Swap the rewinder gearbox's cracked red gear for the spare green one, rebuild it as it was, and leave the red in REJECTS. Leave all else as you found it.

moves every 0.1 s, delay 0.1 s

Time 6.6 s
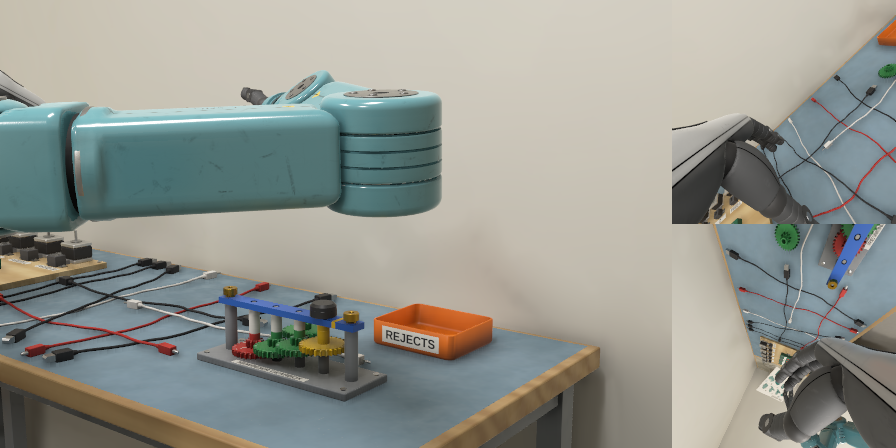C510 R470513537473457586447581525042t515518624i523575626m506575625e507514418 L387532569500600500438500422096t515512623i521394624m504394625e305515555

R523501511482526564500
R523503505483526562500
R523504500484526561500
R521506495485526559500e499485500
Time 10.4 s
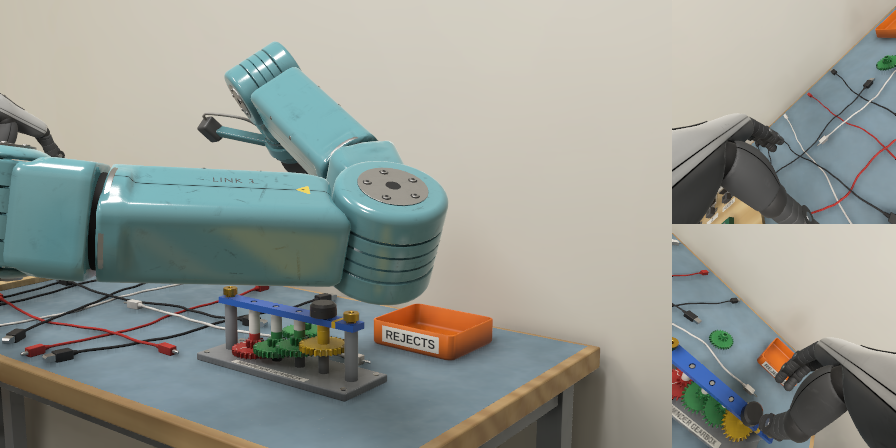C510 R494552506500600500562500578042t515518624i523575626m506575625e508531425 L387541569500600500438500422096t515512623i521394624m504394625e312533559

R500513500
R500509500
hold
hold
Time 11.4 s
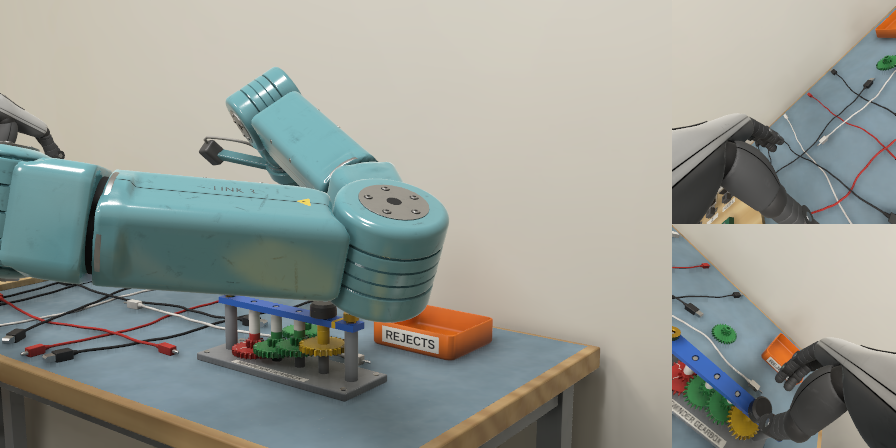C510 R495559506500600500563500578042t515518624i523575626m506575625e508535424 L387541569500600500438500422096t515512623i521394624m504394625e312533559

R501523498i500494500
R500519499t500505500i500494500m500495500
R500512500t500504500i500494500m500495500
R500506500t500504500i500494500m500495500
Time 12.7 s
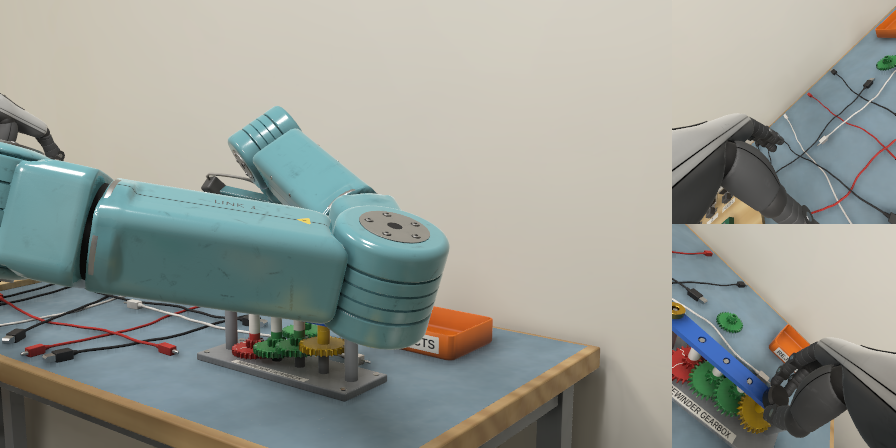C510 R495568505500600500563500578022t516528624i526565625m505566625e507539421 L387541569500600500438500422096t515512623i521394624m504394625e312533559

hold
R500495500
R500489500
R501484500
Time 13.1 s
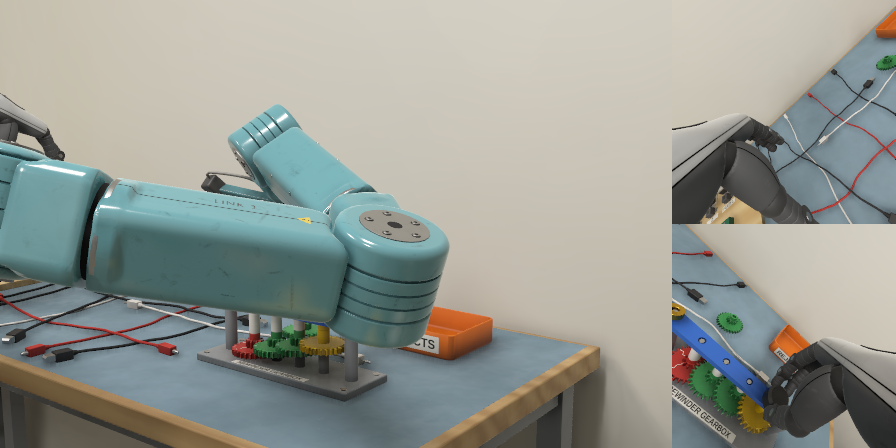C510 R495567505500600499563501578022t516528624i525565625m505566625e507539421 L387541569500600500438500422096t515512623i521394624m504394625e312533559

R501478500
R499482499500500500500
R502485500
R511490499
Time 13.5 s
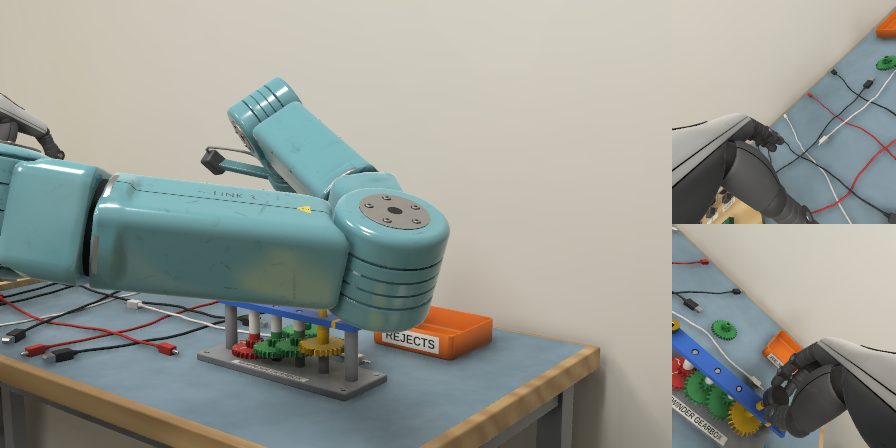C510 R495560505500600500563500578022t515528624i525565625m505566625e508536422 L387541569500600500438500422096t515512623i521394624m504394625e312533559

R522497496e502495488
R533510494e502499480
R540521494
R543527493
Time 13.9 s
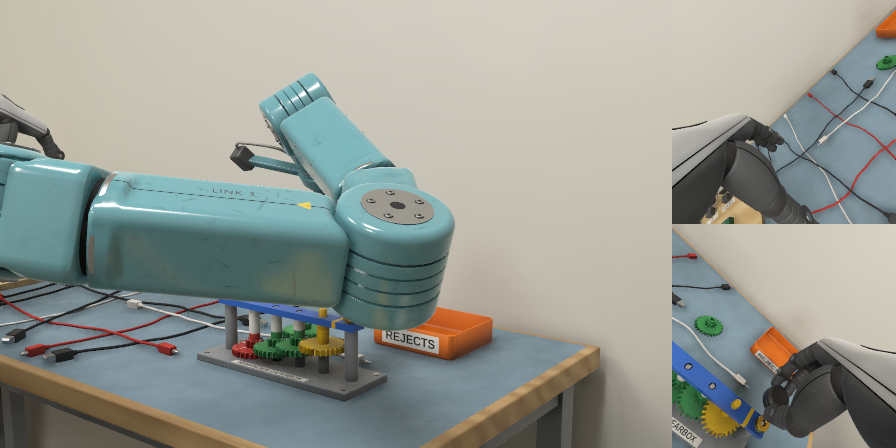C510 R505561503500600500563500578022t515528624i525565625m505566625e508535418 L387541569500600500438500422096t515512623i521394624m504394625e312533559

R544527493
R544527493
R543528493
R538529494
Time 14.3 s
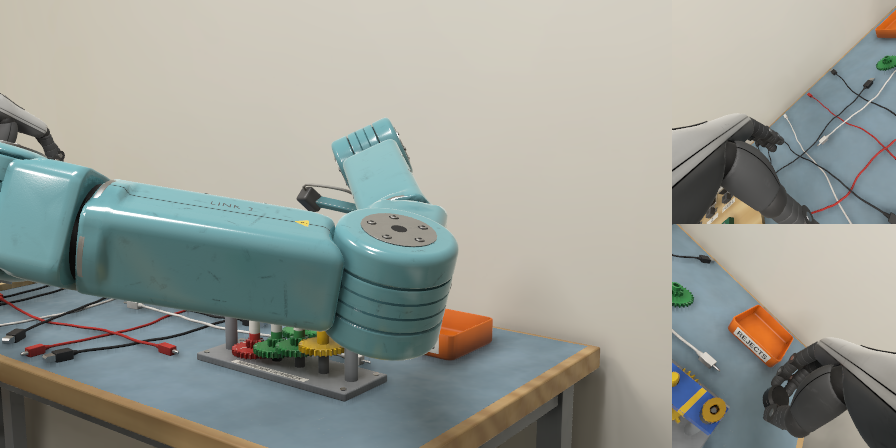C510 R524572500499600500563500578022t515528624i525565625m505566625e508538410 L387540569500600500438500422096t515512623i521394624m504394625e312533559

R530530495
R518528497
R508524499i495476490
R502517500
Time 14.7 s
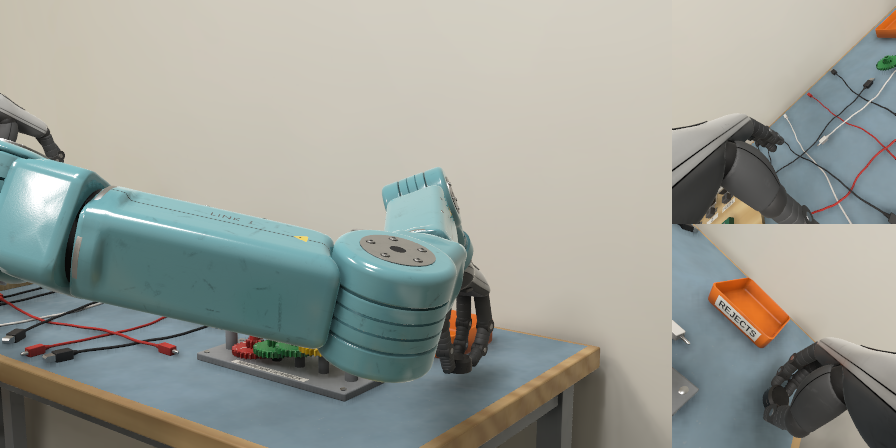C510 R534584498499600500563500578022t515528624i525565625m505566625e507542408 L387541569500600500438500422096t515512623i521394624m504394625e312533559

R500511500t504532487i497482494m500485494
R499505500500500499500t501511497i500493498m501495498
R499502500t500499500i501500500m500501500
R500500500500499500500t500499500i500501500m500501500
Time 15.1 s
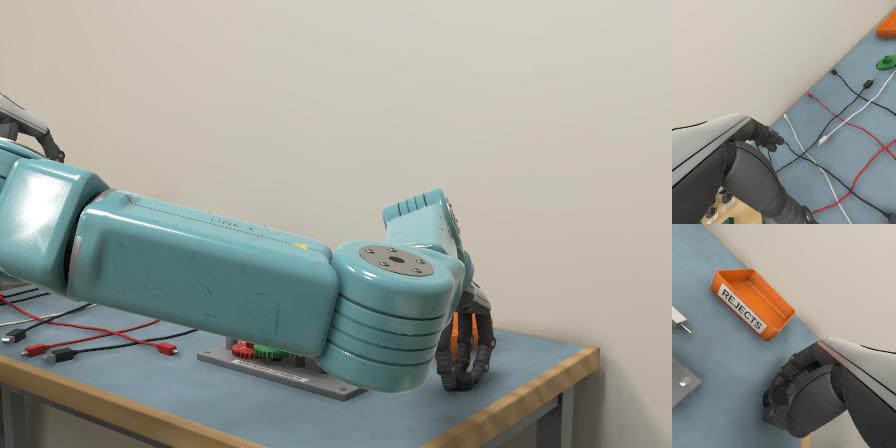C510 R535588498500600500563500578024t515527624i525566626m505566625e506544407 L387541569500600500438500422096t515512623i521394624m504394625e312533559

R500500500t500499500i500502500m500502500
Rt500499500i500502500m500502500
Rt500495500i500505500m500506500
Rt500491500i500509500m501510500
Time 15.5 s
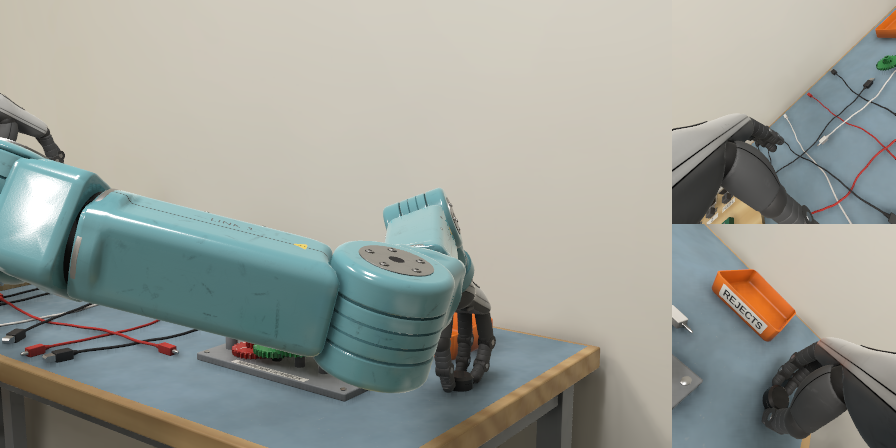C510 R535588498500600500562500578029t515525624i525568626m505569625e506544407 L387541569500600500438500422096t515512623i521394624m504394625e312533559

Rt500493500i499507500m501507500
Rm501503500
R500499500t500499500m501499500
R500492500
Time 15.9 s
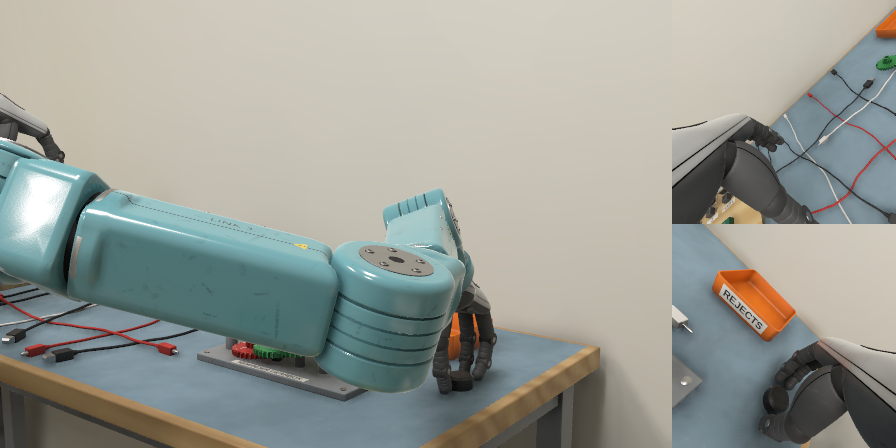C510 R535588498500600500562500578044t515517624i524576626m506577625e506544407 L387541569500600500438500422096t515512623i521394624m504394625e312533559

R500484500500502500500t500504500i500496499m501498500e502491501
R500480500500513500500t500505500i500494499m500496500
R498480500500525500500t500505500i500495500m500496500
R493479501500531500500t500504500i500496500m500496500
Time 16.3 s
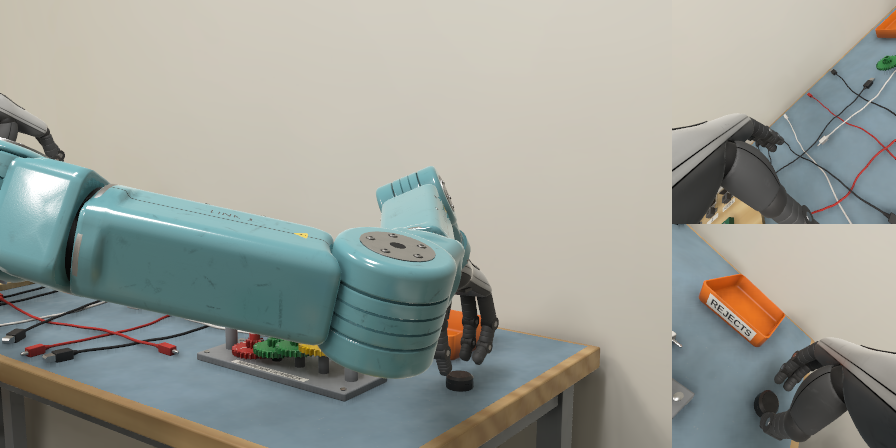C510 R534582498500600500571500570037t515521624i524572625m506574625e507541408 L387540569500600500438500422096t515512623i521394624m504394625e312533559

R487477501500533500500t500504500m500496500
R480477500500534500500m500498500
R473478500500535500500t501517496i499492498m500492498
R469479500500534501500t500502500i500499500m500499500e497492537
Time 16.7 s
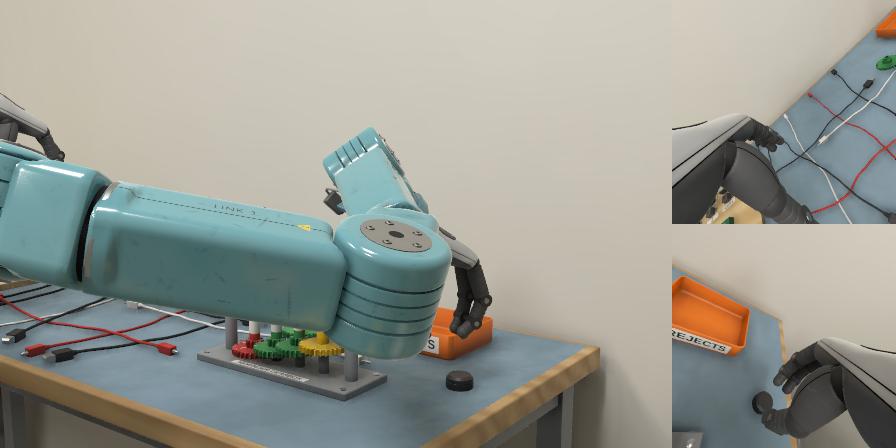C510 R528573498500600500596500529029t515525624i524569625m506569625e507541418 L387541569500600500438500422096t515512623i521394624m504394625e312533559

R468480502500533501500t501515496i499493499m500492498e499473535
R470482501500531501500t499492502i500503501m500503501e500449530
R474483500499529501500e497438525
R476483499499530501500e490437526
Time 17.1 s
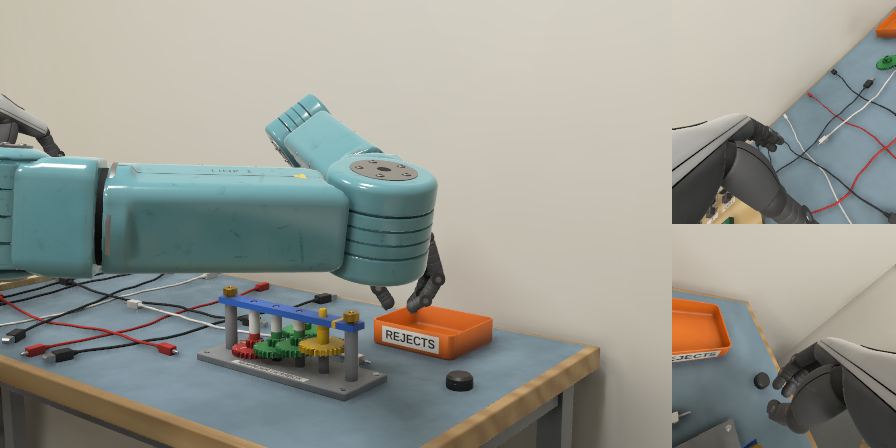C510 R515564499500600501599500483018t515532623i523565625m506565624e507530431 L387541569500600500438500422096t515512623i521394624m504394625e312533559

R475483499500532501500e484443527
R477489499500534500500e481455527
R481499499500535500500e482474527
R487509500500532501500e485486523
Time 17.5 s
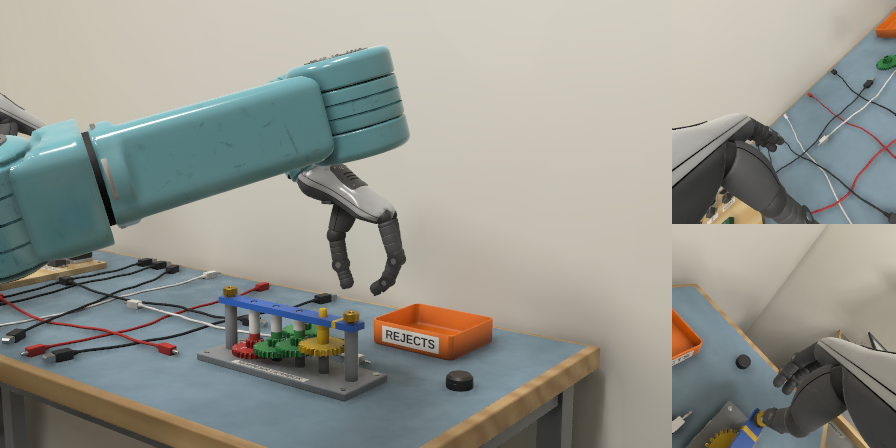C510 R506559498501600501580500440028t515525625i523568625m506569625e501507442 L387541569500600500438500422096t515512623i521394624m504394625e312533559

R494513500500527501500e488492519
R498511500500518500500e492496513
R500505500500509500500e496497505
R500501500
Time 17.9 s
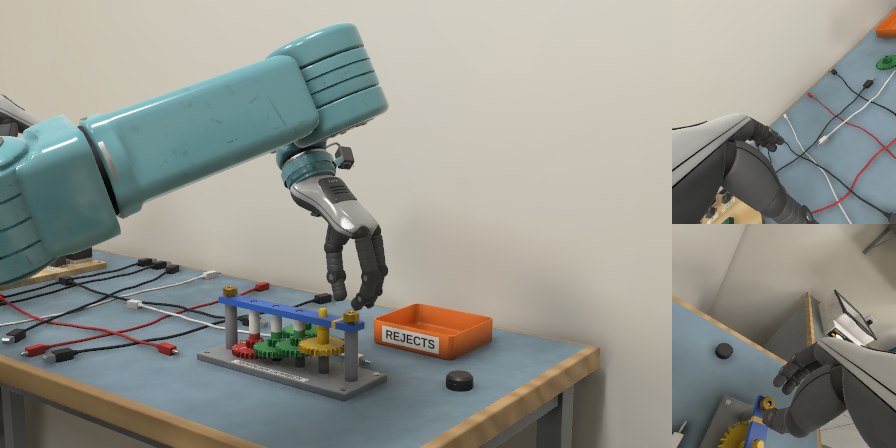C510 R503563499501600500556500417028t515525625i523568625m506569625e496503450 L387541569500600500438500422096t515512623i521394624m504394625e312533559

hold
hold
hold
hold
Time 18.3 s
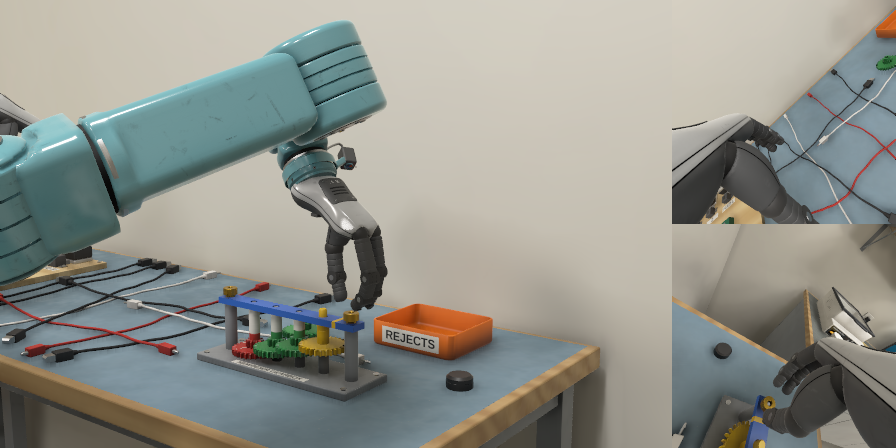C510 R503563499501600500555500417028t515525625i523568625m506569625e496502450 L387541569500600500438500422096t515512623i521394624m504394625e312533559

R500506500t501506500i500496500m500496500e499499501
R500512500500499501500e497495503
R499513500t500506500i500496500m500496500e497496502
R499509500t500505500i500496500m500496500e498497502
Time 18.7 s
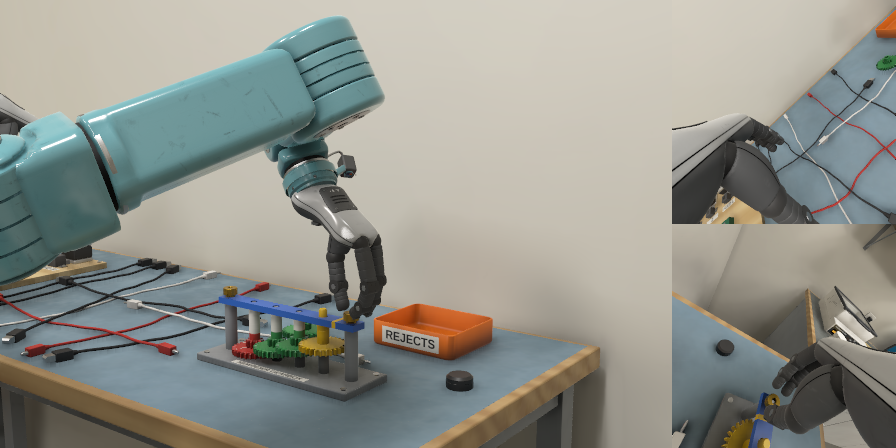C510 R503566499500600500556500417020t515530625i523564625m506565625e495501451 L387541569500600500438500422096t515512623i521394624m504394625e312533559

R500505500t500505500i500496500m500496500e498497502
R501502500500499500500t500500499i500496500m500496500e497495501
Ri500496500m500496500
R500501499500495500500t500499500i500496500m500496500
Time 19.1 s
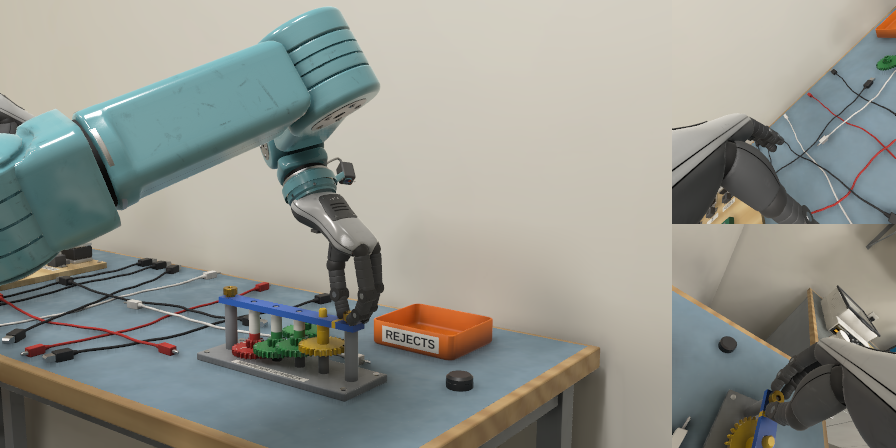C510 R503568499500600500557501417013t515532624i523560625m506561625e494500452 L387541569500600500438500422096t515512623i521394624m504394625e312533559

R500500499500476500500t500499500i500495500m500495500 L501500500
R500500500500455500500t500504499i500498499m500499499
R499501500500445499500t501514495i499495497m500496497
R499500500500443499500t502524491i498490495m499492495
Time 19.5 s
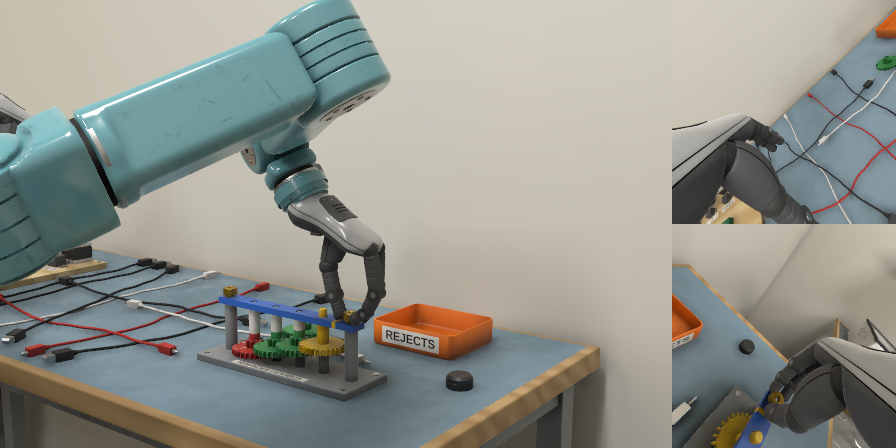C510 R503568498500600500586501449012t516531624i524558626m506558625e496498446 L387541569500600500438500422096t515512623i521394624m504394625e312533559

R499500500500443500500t502525491i497487495m499491496
R500500499500443500500t501522492e516503448
R500499499500442500500t500521492
R500499499500443500500i498487495
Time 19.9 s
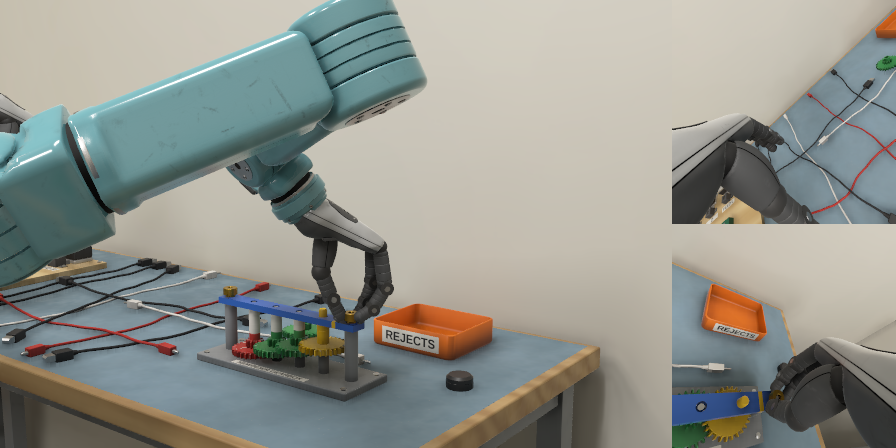C510 R503568498500600500596500528007t517536623i523559625m506557624e502497428 L387541569500600500438500422096t515512623i521394624m504394625e312533559

R500499499500445500500
R500499499500447500500
R500500499500452500500
R500500499500456500500
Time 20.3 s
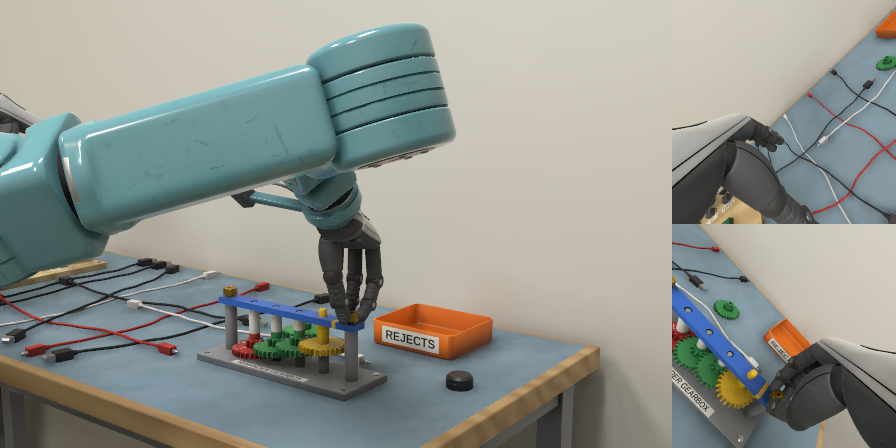C510 R503568498500600499548500588007t516536623i524559625m506558624e506504408 L387541569500600500438500422096t515512623i521394624m504394625e312533559

R501500499500459500500
R501500500500460501500e504519498 Le500500500
R501500500500460501500e505527504
R501500500500458500500e506529514
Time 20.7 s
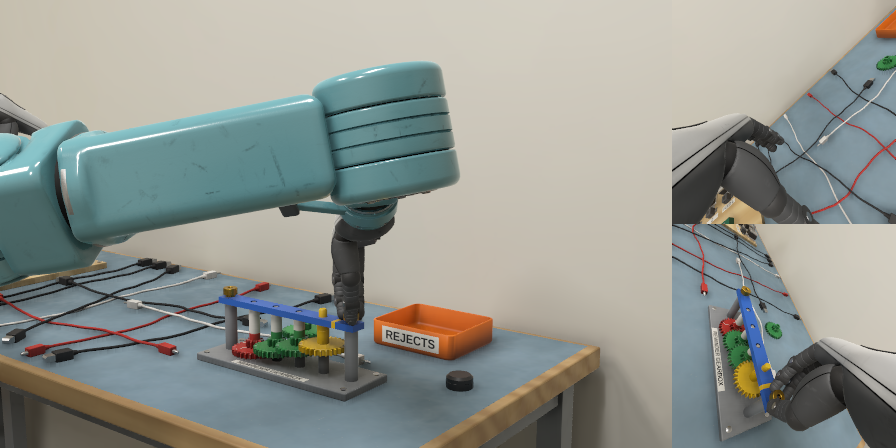C510 R503568498500600500490500599007t516536623i524558625m506558625e507510403 L387540569500600500438500422096t515512623i521394624m504394625e312533559

R501500500500452500500t499519492m500490495
R501500500499447500500
R501500500500444499500
R500501500500443499500
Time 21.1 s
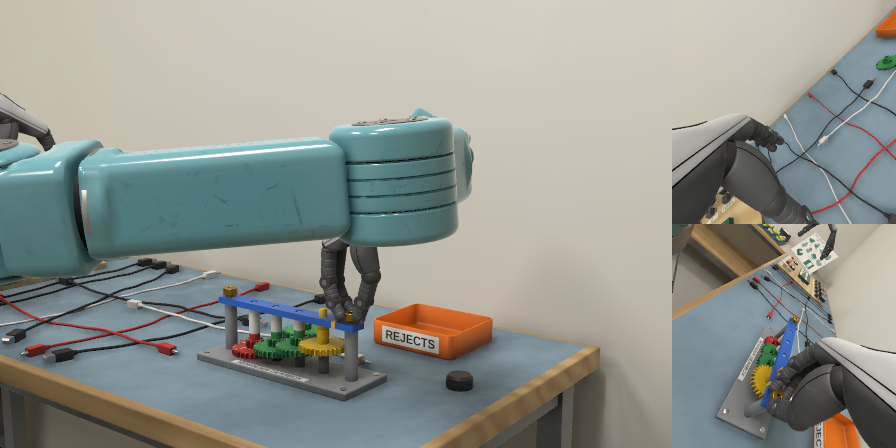C510 R503568498500600500428500569007t515536623i524558625m506558625e509519413 L387541569500600500438500422096t515512623i521394624m504394625e312533559

R500501500500442499500e491500557
R500501500499447499500
R500500499499468499500
R500500499499488499500e496496512
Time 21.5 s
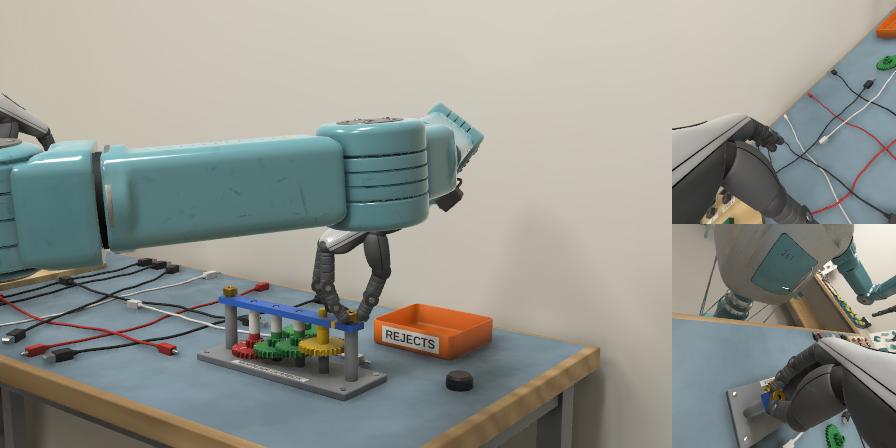C510 R503568499499600501400499500007t515535623i524557625m506557624e506521435 L387541569500600500438500422096t515512623i521394624m504394625e312533559

hold
hold
Rt502520492m500491496
R501500499500502500500t501510497i499495498m500496498
Rt500499500i500501500m499500500
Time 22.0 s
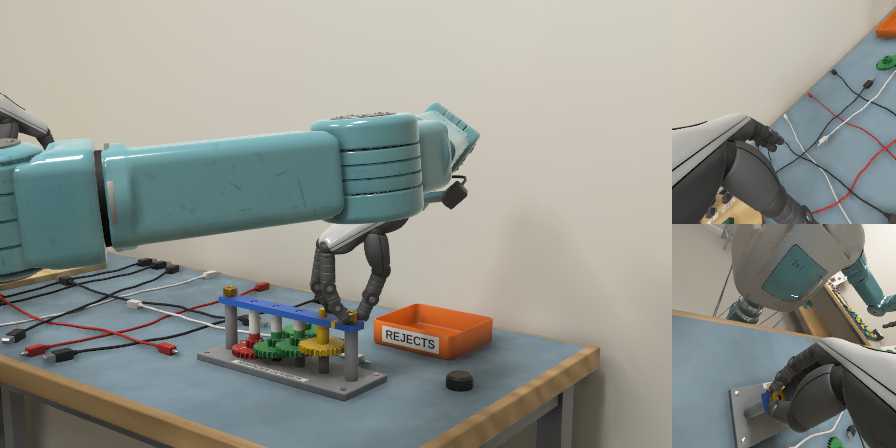C510 R503568499500600500400500495007t514535623i524556625m506557624e505520438 L387541569500600500438500422096t515512623i521394624m504394625e312533559

R500501499500502499500m500501500
R500501499500506499500t500498500i500501500m500501500
R501500499500525500500t500498500i500502500m501502500
R501500500500545500500t500497500i500503500m500503500e510499455
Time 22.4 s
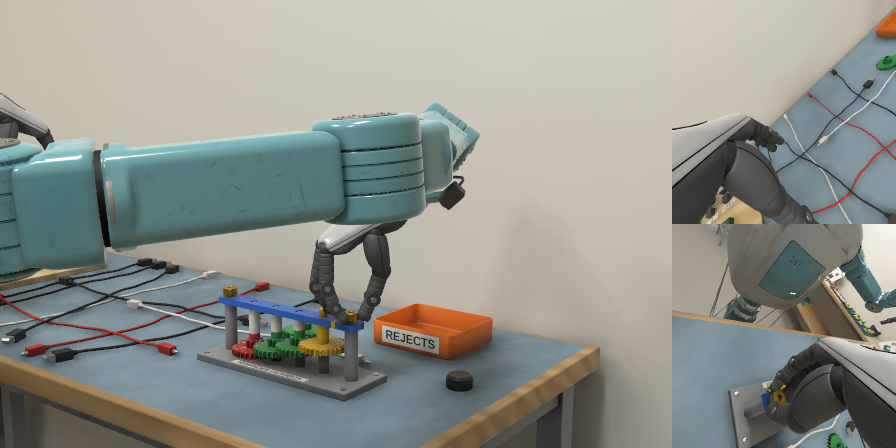C510 R503568498500600500400500500011t514533624i524558625m505559625e505520436 L387541569500600500438500422096t515512623i521394624m504394625e312533559

R501500499501555500500t501496500i500507500m500505500
R500499499501557500500i499507500m500505500e505494444
R500499501501556501500t501498501i499506500m501504500
R501499503502554501500i498504500m501503500
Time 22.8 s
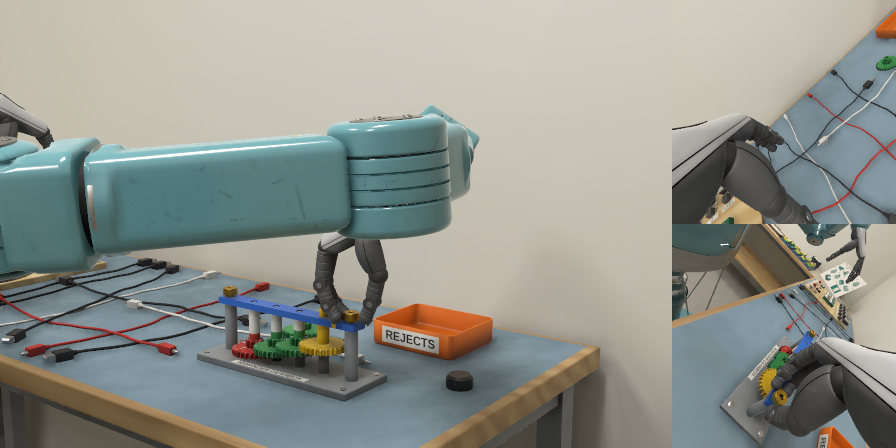C510 R503568497501600499424502565021t514529624i525564625m506565625e509519416 L387540568500600500438500422096t515512623i521394624m504394625e312533559

R503499505503551500500i498505501m501501501e497491471
R499499501502546501500i500500501m500499500e496487478
R498499499501543501500i500499501
R498500500500543501500m500498500
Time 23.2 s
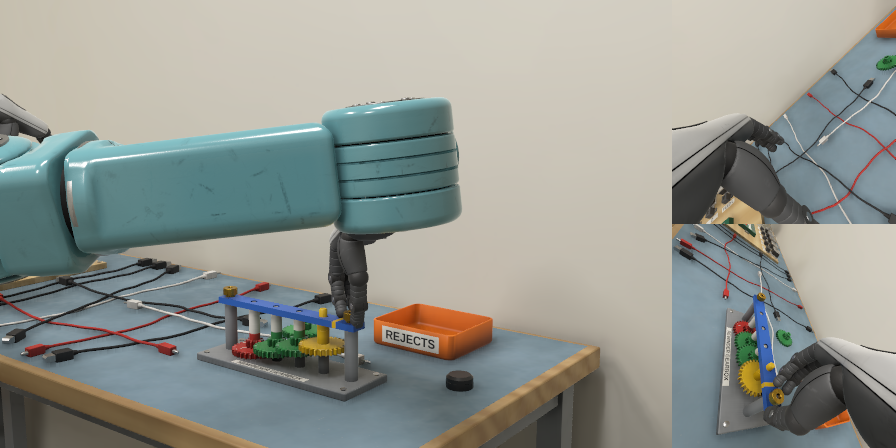C510 R503568498500600499486501599025t515528625i523568625m507568625e508515403 L387541569500600500438500422096t515512623i521394624m504394625e312533559

R500501501500544501500i500498500
R500500501501546500500
R500500501501550500500
R500499502501554500500
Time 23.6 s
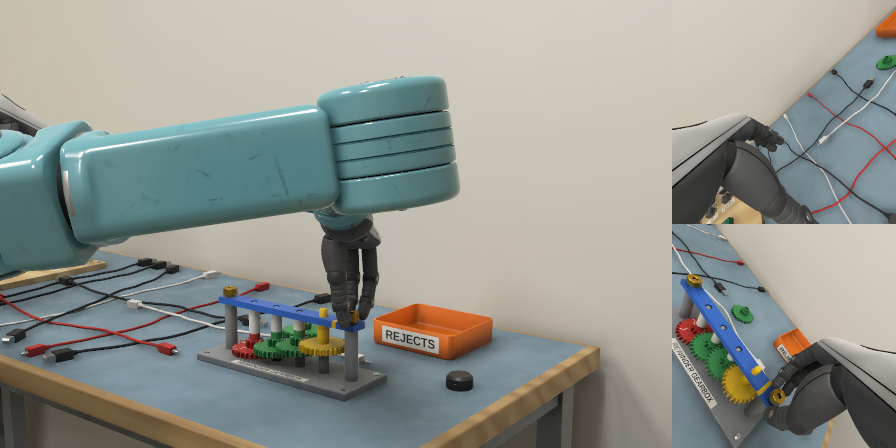C510 R503568498500600499548501588023t515528625i524566626m507566625e507512405 L387541569500600500438500422096t515512623i521394624m504394625e311532559

R500500502500557500500e497488551
R501500501500558500500
R501500501500558500500e489491555
R500499501500558501500t500505500i500494500m500495500e486494552
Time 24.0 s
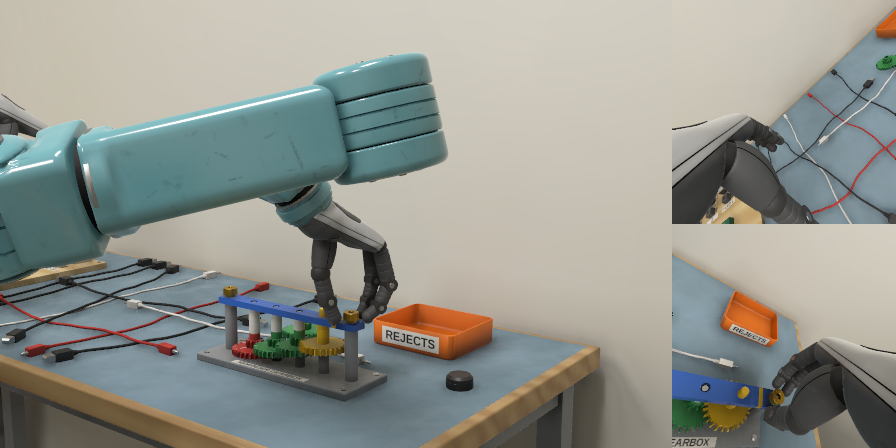C510 R503568498500600500596500527023t515528625i524566626m507566625e507508424 L387541569500600500438500422096t515512623i521394624m504394625e312533559

R499500500499558501500e480484549
R499501500499558501500t500505500i500493500m500495500e476479545
R501500501500558500500t501505500i500493500m500495500
R501500501500546500500t501500499i500498499m500495500
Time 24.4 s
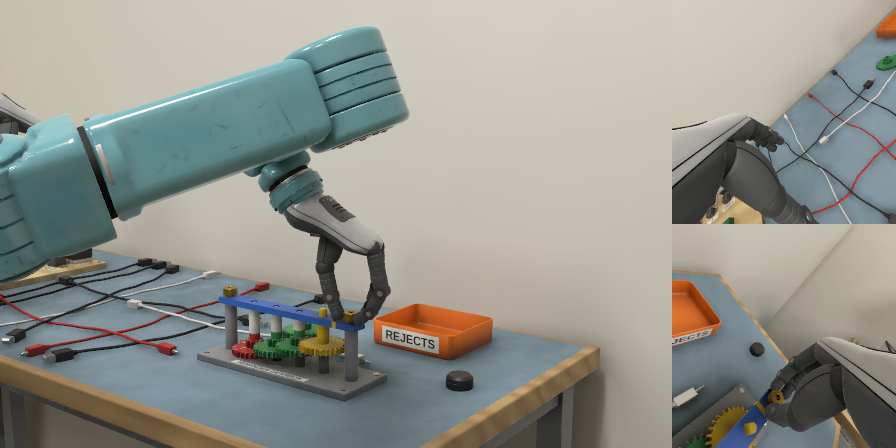C510 R503568498499600500585501447014t514532625i524560626m507561625e499502444 L387540569500600500438500422096t515512623i521394624m504394625e312533559

R500501500500523500500m500495500
R500501499500495500500t501508498i499494498m500498499
R499500500500468500500t502517496i499491498m499496497
R499500500500450500500t502523493i498488497m499494496e511490473
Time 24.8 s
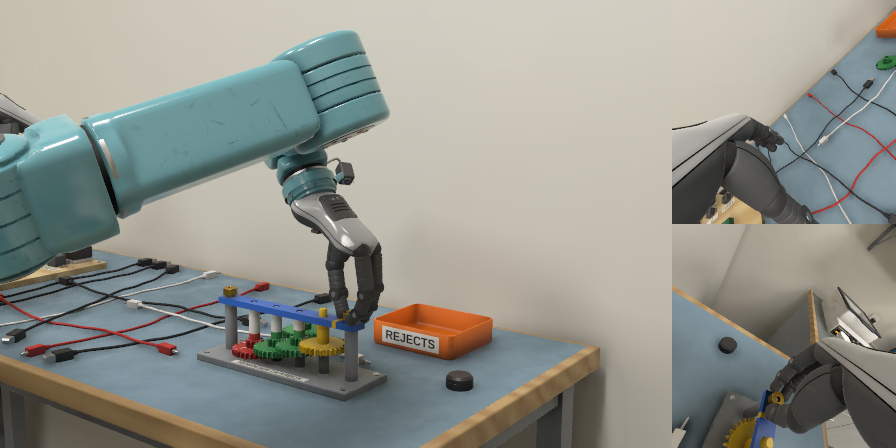C510 R503568498500600500561500420011t515531624i524558625m507557626e497504450 L387541569500600500438500422096t515512623i521394624m504394625e312533559

R500500499500443499500i497489496m499492496
R500500499500442499500t501518494m500493497e514492457
R500500499500442500500t501520493m500492497
R500500499500442500500m500493497
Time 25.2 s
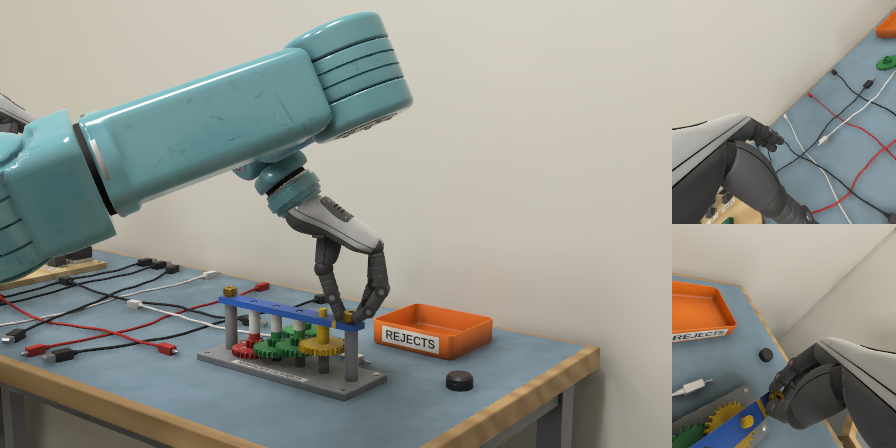C510 R503568499500600500599500484007t516535624i524557626m506557625e501500436 L387541569500600500438500422096t515512623i521394624m504394625e312533559

R500500499500442500500e512510444
R500499499500443500500i498488496
R500499499500445500500
R500500499500448500500e502514461
